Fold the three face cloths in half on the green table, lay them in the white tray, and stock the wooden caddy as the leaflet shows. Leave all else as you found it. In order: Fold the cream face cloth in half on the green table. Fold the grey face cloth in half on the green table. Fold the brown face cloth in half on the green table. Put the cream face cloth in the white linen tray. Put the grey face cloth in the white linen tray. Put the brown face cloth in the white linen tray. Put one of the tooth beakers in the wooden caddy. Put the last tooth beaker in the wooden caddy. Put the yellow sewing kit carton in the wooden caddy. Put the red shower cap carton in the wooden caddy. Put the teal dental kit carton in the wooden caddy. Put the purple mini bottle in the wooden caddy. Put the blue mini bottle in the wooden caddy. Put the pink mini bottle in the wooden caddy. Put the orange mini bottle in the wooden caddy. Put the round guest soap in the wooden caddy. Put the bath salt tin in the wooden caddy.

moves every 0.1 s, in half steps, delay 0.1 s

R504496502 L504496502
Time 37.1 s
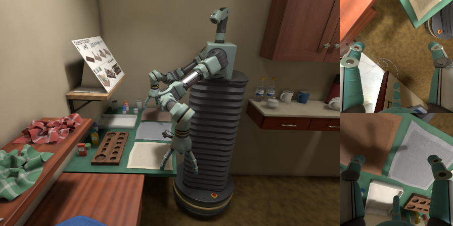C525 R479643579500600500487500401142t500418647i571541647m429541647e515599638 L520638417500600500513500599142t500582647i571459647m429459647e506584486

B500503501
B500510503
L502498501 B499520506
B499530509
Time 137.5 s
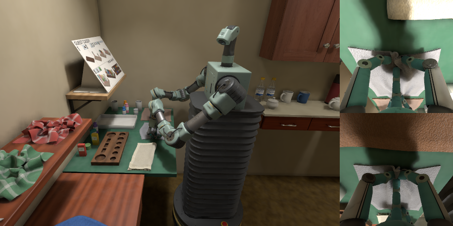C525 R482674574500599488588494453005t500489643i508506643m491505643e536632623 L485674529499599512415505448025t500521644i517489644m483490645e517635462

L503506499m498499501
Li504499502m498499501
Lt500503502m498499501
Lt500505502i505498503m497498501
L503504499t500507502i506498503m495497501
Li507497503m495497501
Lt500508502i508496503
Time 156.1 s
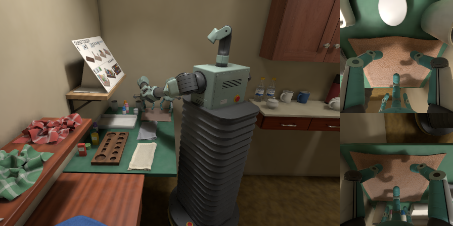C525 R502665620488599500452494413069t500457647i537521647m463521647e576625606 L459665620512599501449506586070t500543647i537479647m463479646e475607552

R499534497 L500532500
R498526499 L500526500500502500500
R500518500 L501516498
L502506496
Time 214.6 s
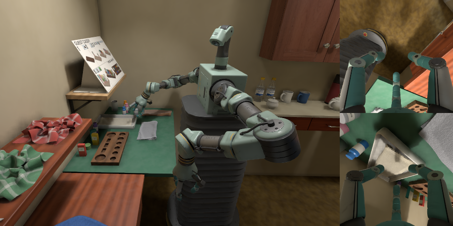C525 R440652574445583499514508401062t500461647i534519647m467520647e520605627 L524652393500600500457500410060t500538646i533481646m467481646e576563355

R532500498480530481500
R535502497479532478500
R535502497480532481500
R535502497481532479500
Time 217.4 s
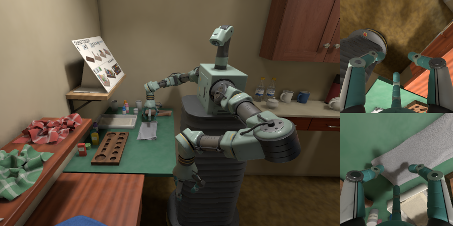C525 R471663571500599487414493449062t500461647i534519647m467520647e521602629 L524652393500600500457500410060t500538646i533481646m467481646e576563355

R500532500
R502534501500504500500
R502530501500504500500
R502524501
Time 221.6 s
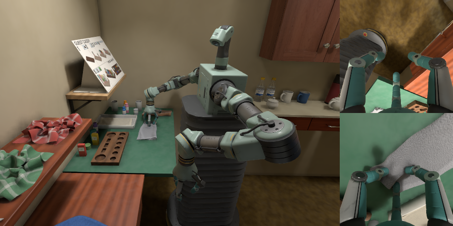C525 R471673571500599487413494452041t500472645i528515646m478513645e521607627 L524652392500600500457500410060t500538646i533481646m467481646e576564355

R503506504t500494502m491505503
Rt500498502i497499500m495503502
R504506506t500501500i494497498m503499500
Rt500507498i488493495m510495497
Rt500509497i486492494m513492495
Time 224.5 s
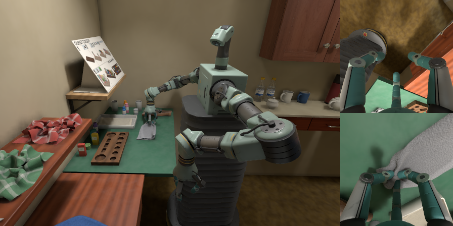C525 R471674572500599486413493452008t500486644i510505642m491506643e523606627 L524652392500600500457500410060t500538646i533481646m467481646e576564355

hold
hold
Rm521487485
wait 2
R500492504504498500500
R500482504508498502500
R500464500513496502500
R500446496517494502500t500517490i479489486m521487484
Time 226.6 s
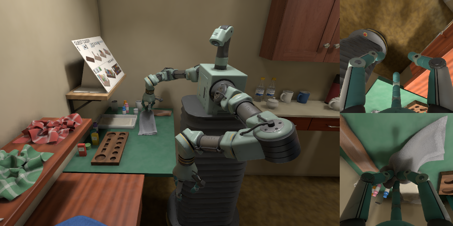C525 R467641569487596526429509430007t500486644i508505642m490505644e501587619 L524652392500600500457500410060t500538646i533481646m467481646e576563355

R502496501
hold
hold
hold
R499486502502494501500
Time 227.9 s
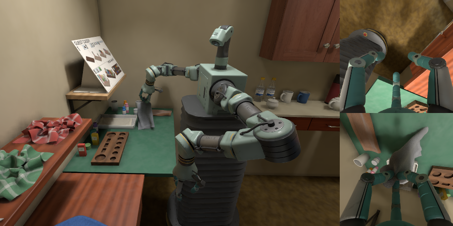C525 R462622569474593527453512413007t500487644i508505642m490504644e499578619 L524652393500600500457500410060t500538646i533481646m467481646e576563355

R484430501508466506500t500518490e501458507
R485436504506468505500e504464506
R485446504505468507500e509472509
R486460506507468508500t500518490e509494509
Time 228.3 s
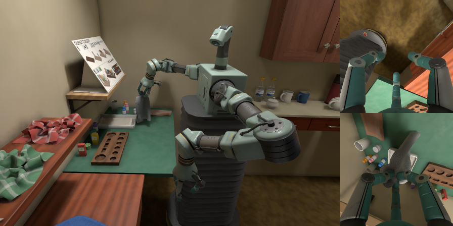C525 R459613569466591525468514406007t500487644i507506642m489504644e499572620 L524652393500600500457500410060t500538646i533481646m467481646e576563355

R485472508506466510500e514508512
R486486511509466509500e515528514
R485492512506466510500
R485492512508468511500
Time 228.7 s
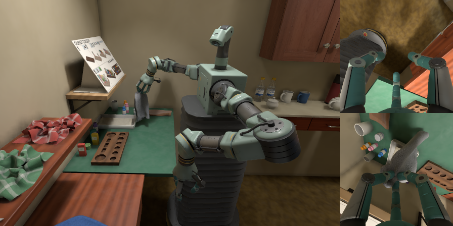C525 R456608570457588522486517402006t500487644i507506642m489504644e502572622 L524652393500600500457500410060t500538646i533481646m467481646e576563355

R485494512506468510500t500518490
R485492512508468511500
R485494512506466510500m526487482
R485492512508466511500i481487485
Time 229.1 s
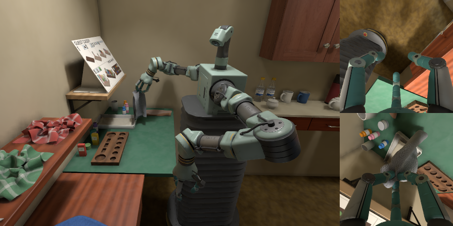C525 R453607572449584516504521402006t500488644i506506642m489504645e505578625 L524652393500600500457500410060t500538646i533481646m467481646e576563355

R485492512508466511500m526487481
R485492512508468511500
R485494512506468510500e528538512
R483492512506468510500
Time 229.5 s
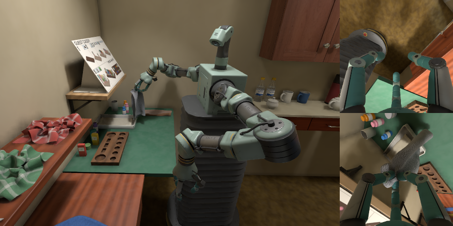C525 R449606574441580508523527406006t500488644i506507642m488504645e511585628 L524652393500600500457500410060t500538646i533481646m467481646e576563355

R485492512506468510500
R487492512507472508500
R491494509505478507500
R495496506504486504500
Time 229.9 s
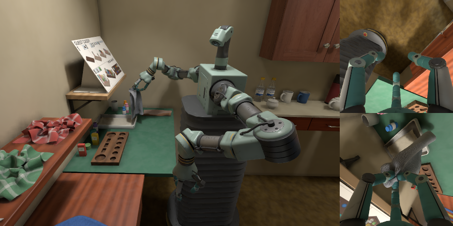C525 R446605575436577501536531412006t500488644i505507642m488504645e515589630 L524652393500600500457500410060t500538646i533481646m467481646e576563355

hold
hold
hold
hold
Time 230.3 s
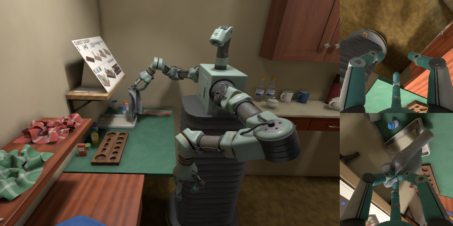C525 R446605576435576499539533414006t500488644i505507642m488504645e517590631 L524652393500600500457500410060t500538646i533481646m467481646e576563355

hold
hold
hold
hold
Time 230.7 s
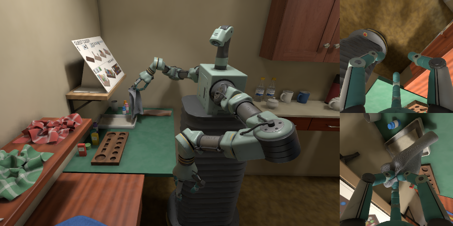C525 R446605576435576499539533414006t500488644i505507642m488504645e517590631 L524652393500600500457500410060t500538646i533481646m467481646e576563355

hold
hold
hold
hold
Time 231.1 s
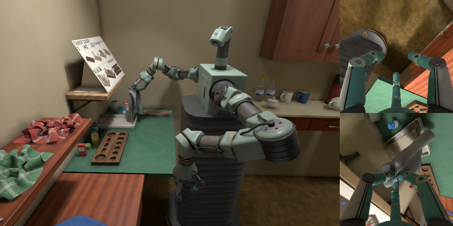C525 R446605576435576499539533414006t500488644i505507642m488504645e517590631 L524652393500600500457500410060t500538646i533481646m467481646e576563355

hold
hold
R500508500499500502500
R498518499500500504500
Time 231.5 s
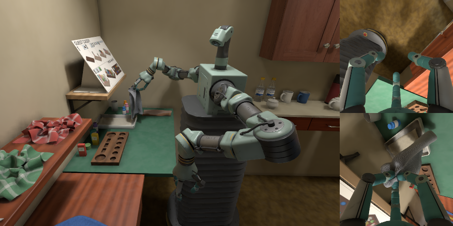C525 R446605576435576499539533414006t500488644i505507642m488504645e517590631 L524652393500600500457500410060t500538646i533481646m467481646e576563355

R495536497498500508500
R492546498499500511500
R485552499498500513500
R478550500499500511500
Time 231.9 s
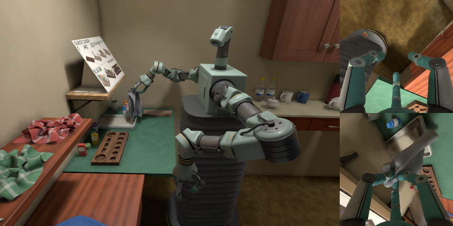C525 R444613575431573499537534414006t500488644i505507642m488504645e520596631 L524652393500600500457500410060t500538646i533481646m467481646e576563355

R469546500500498509500
R462544501e499546479
R460542500500500504500
R460540500500500504500
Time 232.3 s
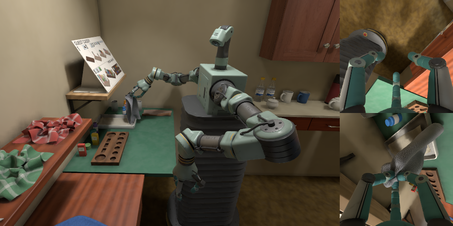C525 R438620575429570499537535414006t500488644i505507642m488504645e521601629 L524652393500600500457500410060t500538646i533481646m467481646e576563355

R460540500500500504500
R459538502500500504500
R457536501500500504500
R455536500
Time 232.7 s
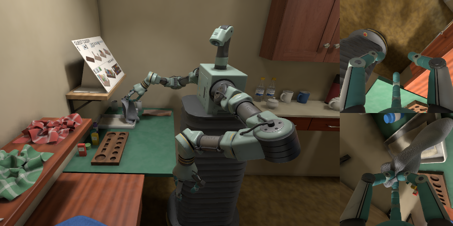C525 R430628575427568499536536414006t500488644i505507642m488504645e519609624 L524652393500600500457500410060t500538646i533481646m467481646e576563355

R453534499
R453534499501500503500
R453532499
R455534500500500504500
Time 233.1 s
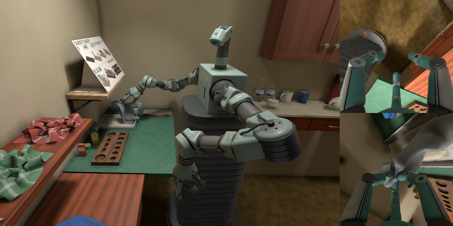C525 R423633575427568499535537414006t500488644i505507642m488504645e517612621 L524652393500600500457500410060t500538646i533481646m467481646e576563355

R455534500
R454534502
R453534499
R453534501499500502500
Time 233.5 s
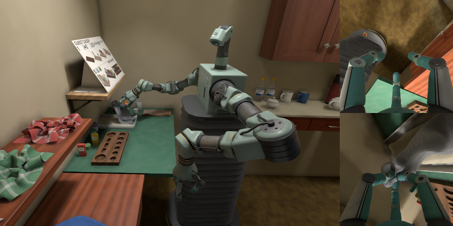C525 R413640575426567499535537414006t500488644i505507642m488504645e513616615 L524652393500600500457500410060t500538646i533481646m467481646e576563355

R453534499
R455534500500500504500
R455534500501500503500
R458536499500500500500
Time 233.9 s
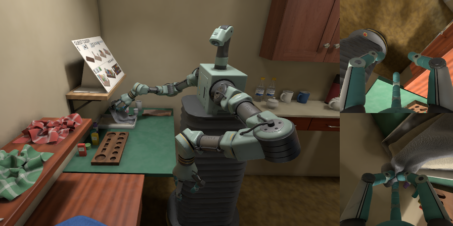C525 R406646574425566499534537414006t500488644i505507642m488504645e511618611 L524652393500600500457500410060t500538646i533481646m467481646e576563355

R460538500499500497500
R462540501500500496500
R462542501500500496500
R462542501501500494500
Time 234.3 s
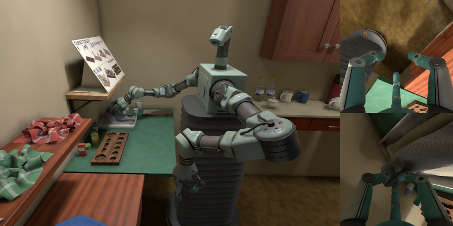C525 R399653574426567499535537414006t500488644i505507642m488504645e507619606 L524652393500600500457500410060t500538646i533481646m467481646e576563355

R462542499500500491500
R462540501501500489500
R462542501499500484500
R462542501501500480500
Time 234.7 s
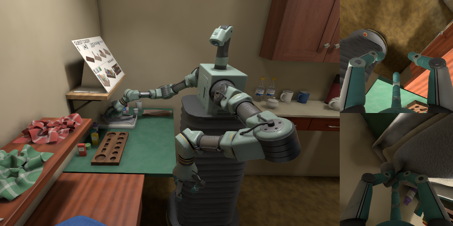C525 R392661574430571499537535414006t500488644i505507642m488504645e501619599 L524652393500600500457500410060t500538646i533481646m467481646e576563355

R469534500501500480500
R476526499501500485500
R488514501500500491500
hold
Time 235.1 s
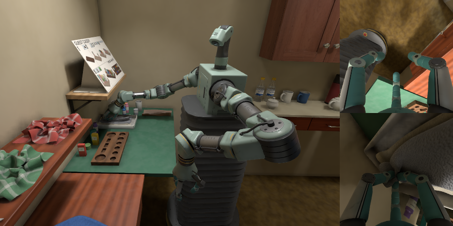C525 R386667574438579499541531414006t500488644i505507642m488504645e492615589 L524652392500600500457500410060t500538646i533481646m467481646e576563355

hold
hold
hold
R513492502500500504500
R523480503499500511500
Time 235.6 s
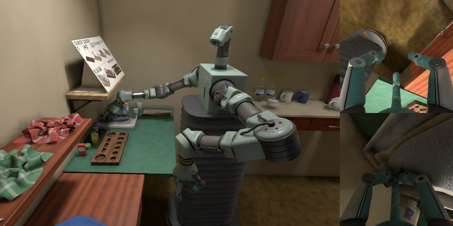C525 R386667574439579499541530414006t500488644i505507642m488504645e492615589 L524652392500600500457500410060t500538646i533481646m467481646e576563355

R539466506500500518500
R550452507500500522500
R557442506500500522500
R559438503500500518500e554518554
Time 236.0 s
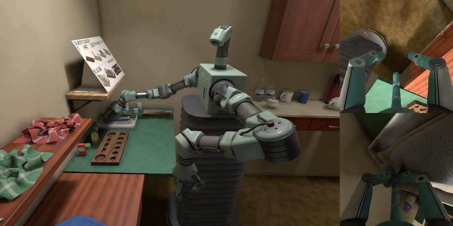C525 R392662575431573499537535414006t500488644i505507642m488504645e501619600 L524652393500600500457500410060t500538646i533481646m467481646e576563355

R557438502498500513500
R555440501500500509500
R555440503499500506500
R557442502500500504500
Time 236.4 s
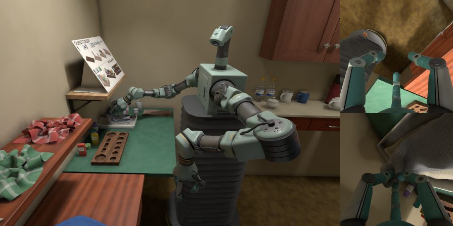C525 R401652575426567499534537414006t500488644i505507642m488504645e508620608 L524652393500600500457500410060t500538646i533481646m467481646e576563355

R557440502
R559442503500498500500
R557440502499498497500
R557442502
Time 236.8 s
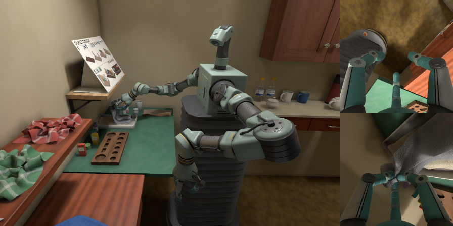C525 R411642575425566499534538414006t500488644i505507642m488504645e513616615 L524652393500600500457500410060t500538646i533481646m467481646e576563355

R557442502500500496500
R557442502500500496500
R557440502500500496500
R557440502500500496500
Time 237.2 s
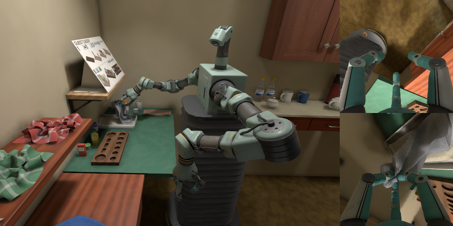C525 R419634575426567499535537414006t500488644i505507642m488504645e515613619 L524652393500600500457500410060t500538646i533481646m467481646e576563355

R557440502500500496500
R557442502501500494500
R557442502501500489500
R557442502501500485500
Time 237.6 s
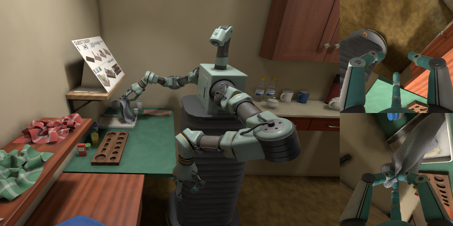C525 R429624575428569499536536414006t500488644i505507642m488504645e517606624 L524652393500600500457500410060t500538646i533481646m467481646e576563355

R556440504499500479500
R557440502500498478500
R557440502499498475500
R557442502502500474500
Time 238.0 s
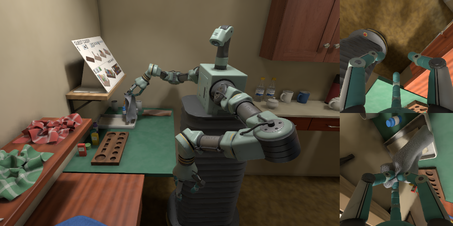C525 R440613575437577499540532414006t500488644i505507642m488504645e515594628 L524652393500600500457500410060t500538646i533481646m467481646e576563355

R548450502500500478500i482486485
R538462501500500482500
R524478501
Rt500518490
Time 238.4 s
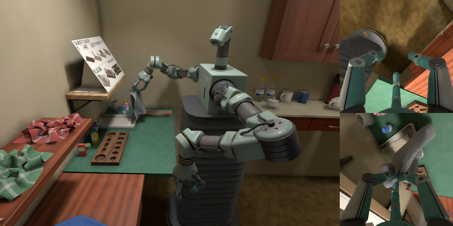C525 R448606576446584499543527414006t500488644i505507643m488504645e513585630 L524652393500600500457500410060t500538646i533481646m467481646e576563355

R504496502
hold
hold
Rm527488481
